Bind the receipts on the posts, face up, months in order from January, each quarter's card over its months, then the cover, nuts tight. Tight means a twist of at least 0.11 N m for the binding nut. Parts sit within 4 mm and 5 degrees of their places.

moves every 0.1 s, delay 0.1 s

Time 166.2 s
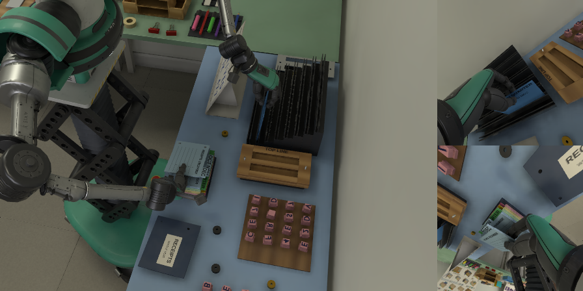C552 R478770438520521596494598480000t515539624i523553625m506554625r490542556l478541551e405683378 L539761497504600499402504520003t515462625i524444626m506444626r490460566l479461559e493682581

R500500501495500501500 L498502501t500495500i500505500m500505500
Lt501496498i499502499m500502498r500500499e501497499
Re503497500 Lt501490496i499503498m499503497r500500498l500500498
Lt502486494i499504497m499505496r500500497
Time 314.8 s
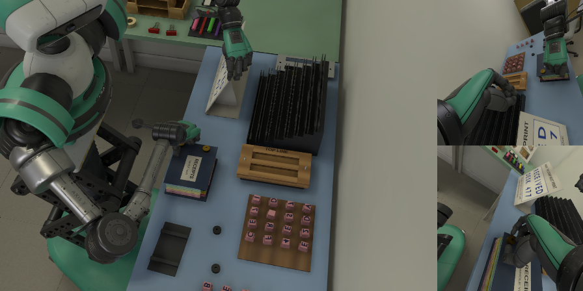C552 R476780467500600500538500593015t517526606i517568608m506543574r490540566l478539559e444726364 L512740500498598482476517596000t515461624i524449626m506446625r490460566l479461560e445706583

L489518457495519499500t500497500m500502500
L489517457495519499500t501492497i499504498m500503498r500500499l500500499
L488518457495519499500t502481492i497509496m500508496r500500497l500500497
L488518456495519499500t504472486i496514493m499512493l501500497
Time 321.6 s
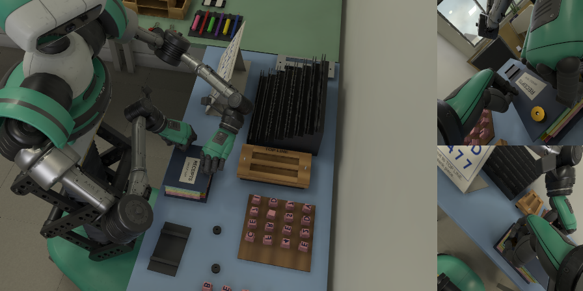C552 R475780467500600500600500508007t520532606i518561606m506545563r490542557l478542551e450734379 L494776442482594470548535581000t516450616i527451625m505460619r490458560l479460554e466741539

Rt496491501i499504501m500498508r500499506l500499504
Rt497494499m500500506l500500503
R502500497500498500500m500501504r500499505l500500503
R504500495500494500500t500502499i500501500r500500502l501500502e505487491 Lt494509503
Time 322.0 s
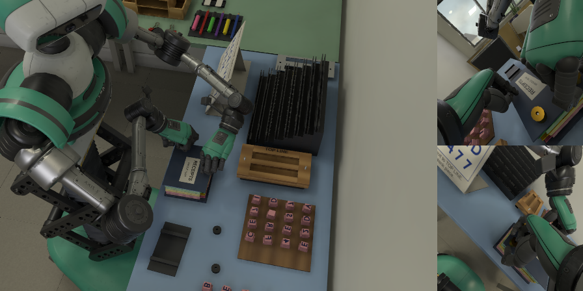C552 R475780467500600500600500508019t516521607i517567607m506543572r490541563l478540556e450733379 L494776442482594470548535581000t516450616i527451625m505460619r490458560l479460554e466741539

R504501496500479500500t501505500r500500502l501499503e507473479
R503501499500462500500m500500501
R502501499500452500500i500501501
R501501499500449500500i500499500
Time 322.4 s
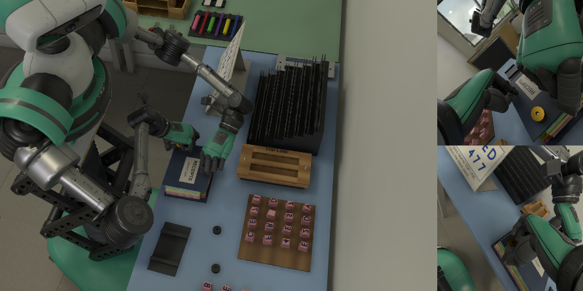C552 R476780466500600499590500543017t518524606i517568607m506544574r490540566l478540559e451721369 L494776442482594470548535581000t516450616i527451625m505460619r490458560l479460554e466741539

R502501499501449500500t499504499i500496499m500500498r500500498l501500498
R503501500501452501500t500506498i501494498m500500497r500500497
R504500500502468500500t500504499i501496499m500500497r500500497l501500497
R504500500502486500500i500498500m500500497r500500497
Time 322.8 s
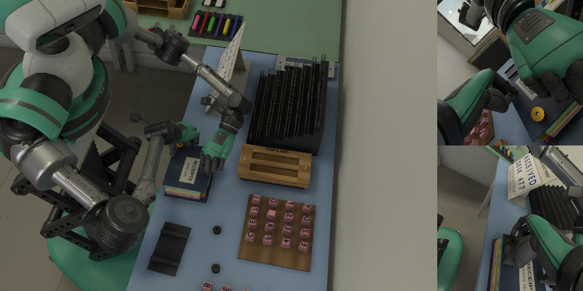C552 R476780466500600498543501590012t518526606i518563606m506544572r490540564l479540558e454707364 L494776442482594470548535581000t516450616i527451625m505460619r490458560l479460554e466741539

Rt499500501i499505502m500500502r500500502l500500502
R502500501t498499501m500500502r500500502l500500502
Lm497487508
R502501501t497500500m500500502r500500502l500500501
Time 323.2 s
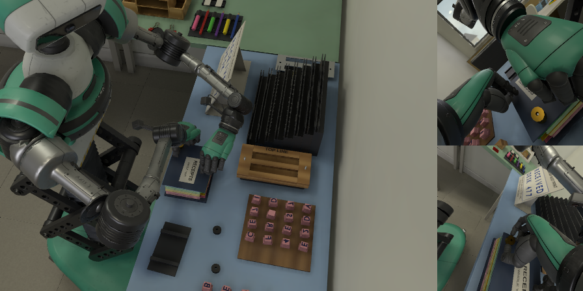C552 R477779466500600500537500593015t518526607i517567607m506544572r490540564l479539558e454706364 L494776442482594470548535581000t516450616i527451625m505460619r490458560l479460554e466741539

Rt498500500i500498500
R502501499i501495500
R502501498500502500500t499501500
R501501498499517501500i500499500
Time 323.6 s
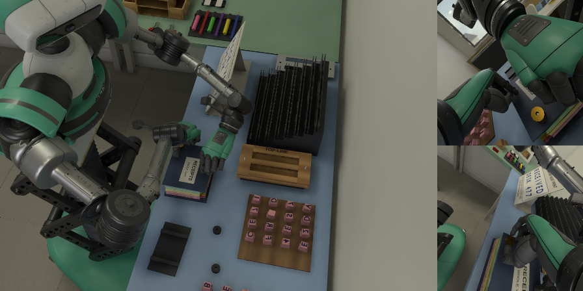C552 R477779466500600500538500593014t517525607i518565608m506544574r490540566l479539559e454706364 L494776442482594470548535581000t515451616i527450626m505459620r490458560l479460554e466741539

R500501498499536501500t500504499i500498499m500500499r500500499
R500501498500549500500t500507498i500496498m500500497r500500497l500500497
R500500499500557500500t501508497i501495498
R500500501500561500500m500500497r500500497
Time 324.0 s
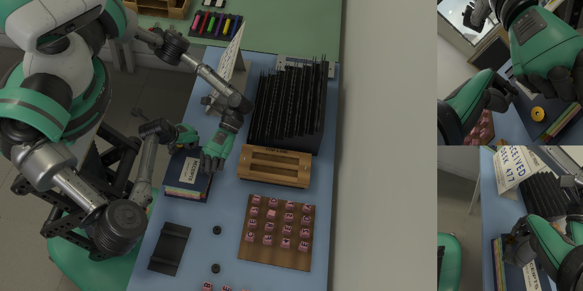C552 R476780464499600500584501554008t516529605i518560605m507543572r490540564l479540557e451720367 L494776442482594470548535581000t515451616i527450626m505459620r490458560l479460554e466741539

R499500502499562500500t503508498i501496499m500500497r500500497l501501498e518523550 Lt495509502
R499500503499562500500t502504499i500498500m500500499r500500499l500500499e531499560
R500500503498562500500t501499500i499500500m500500501r500500501l500500501e534484565
R501500503498551500500t501497500i500501500m500500502r500500502e525485555
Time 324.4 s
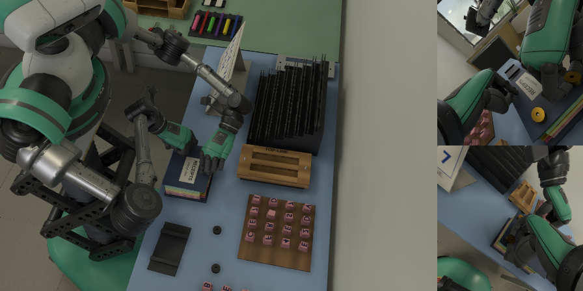C552 R475780464499600501595501470007t514531606i518561606m507543570r491540562l479540556e460722387 L494776442482594470548535581000t516452616i527450626m505459620r490458560l479460554e466741539

R502500502498529500500t501496501i500501500
R502500501499499500500t501497500i500501499
R502501500499468500500
R502501500500448500500i500501500
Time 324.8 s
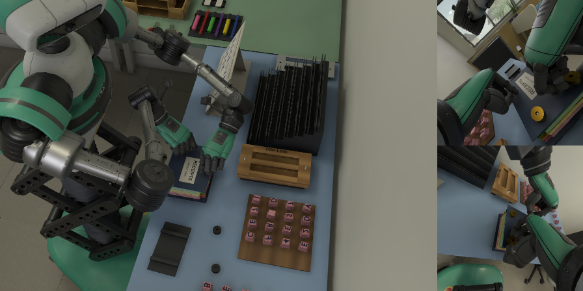C552 R476780465500600500594500465012t515526605i518562605m507544571r491540563l479540557e464717391 L494776442482594470548535581000t516453616i528449626m504458620r490458560l479460554e466741539

R502501499500440500500
R502501499501438500500 Li500498500
R501501499501438500500
R501501499501439500500t501499501i499498503m500500503r500500503l500499503
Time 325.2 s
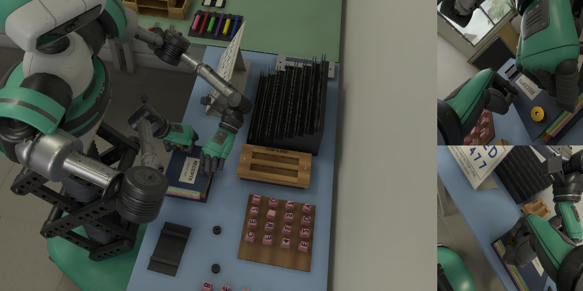C552 R476780465500600499588501548012t516526605i518563605m507544571r491540563l479540557e462700374 L494776442483594470548535581000t516453616i527450626m504459620r490458560l479460554e466741539

R501502500501441501500t501502500i499500501r500500502l500499502
R501502500502450501500t502506499i500498500m500500499r499501499l500500499e504447512
R501502500502471501500t502509498i501495499m500500497r500500497l501501497 Li501498501m497488508
R501501500501495500500t501507498m500500497r500500497
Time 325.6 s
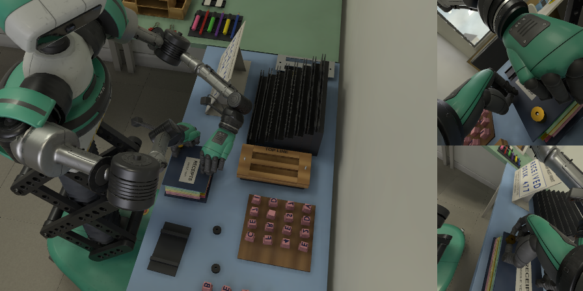C552 R477779465500600499539500592008t518529605i518561606m507543571r490541564l479539557e462681375 L494776442483594470548535581000t516454616i527450626m504459620r490458560l479460554e466741539

R499502500500523501500t500507498i501494499m500500497r500500497l501501498e495535484
R499501499500543501500m500500497r500500497l500500498
R500501500500556500500m500500497r500500497l500500498 Lt495506502
R501501501499561500500t503506497m500500497r500500497l500500498e506548521
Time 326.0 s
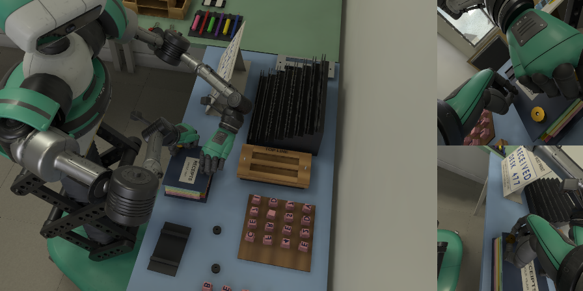C552 R476779464499600500578501563006t516531606i519561606m507544568r490540560l479540554e460698371 L494776442483594470548535581000t516454616i527449626m504458621r490458560l479460554e466741539

R500501501499562500500 Li499501500
R500501502499562500500t502505498i501495499m500500498l500500498e513536548 L499507501
R500501502499563500500t500502499i500498499m500500501r500500501l501500500e511533554
R501501502498560500500t500499500i500500499l500500501 L500508501i499501500
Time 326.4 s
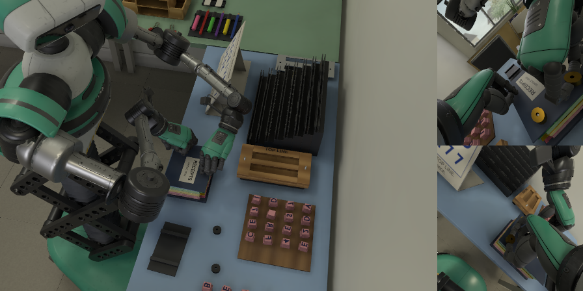C552 R475779464499600501598501481006t515531607i519561607m507544566r490540558l479540552e464713386 L494776442483594470548535581000t516454616i527449626m504458621r490458560l479460554e466741539

R502501502498541500500t501498500i500501500 Lm497488507
R502501502499516500500t501498500i500502500
R503501501500483500500t501497500i500502500 Li499502499
R503502500500456500500t501497500i500502500
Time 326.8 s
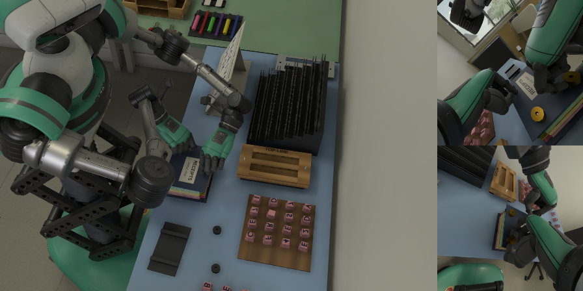C552 R475779465500600501590501457010t515528606i518563606m507544567r490540559l478540554e464716393 L494776443483594470548535581000t515454616i526448626m504457621r490458560l479460554e466741539

R503502499500442499500i500502500 Li498503499
R502501499500439499500t500498500
R501501499501438500500t499499500
R501502500501438501500t501499501i499500502m499500507r500500507l501499506
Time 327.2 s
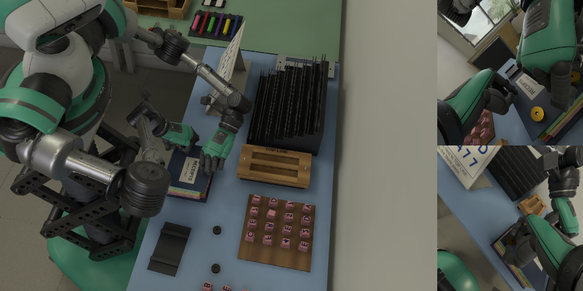C552 R477779465500600499592500538014t516525606i518565606m507544567r490540559l478540554e463700377 L494776443483594470548535581000t515455616i526449626m504457621r490458560l479460554e466741540

R500502500501440501500i500497502
R500503500502443501500e501445507
R501502499502459501500t500502500i500500501l500500501 Li498503499
Rt500506499i500498500m500500499r500500498l500500499
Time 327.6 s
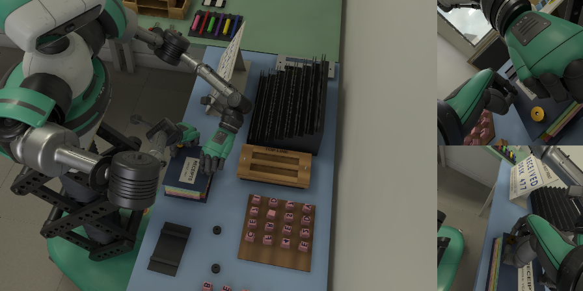C552 R477779466500600500541500591012t518526606i518562607m506543574r490540566l479539559e462679377 L494776443483594470548535581000t515455616i525449626m504457621r490458560l479460554e466741540

R500503499500510501500t500509497i500495498m501500497r500500497l500500497
R500502499500535500500t501508497i501494498
R500501499500551500500t501508498i501495499m500500497r500500497l501500497e496559486
R501501499499559500500i501495499m500500497r500500497
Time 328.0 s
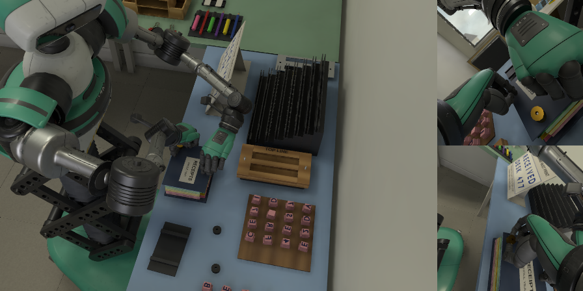C552 R476779465499600500571501570007t517530605i519561606m507543570r491540563l479539556e461693372 L494776442483594470548535581000t515455616i524450626m504457621r490458560l479460554e466741540

R501501500499562500500m500500497l501501498 L499507500
R501501500499563500500m500500497r499500497l500500498
R501501500499562500500t501503498i500497499m500500499r500500499l500500499
R501501501499562500500t501500500i500499500m500500502r500500501l500499501e506536551
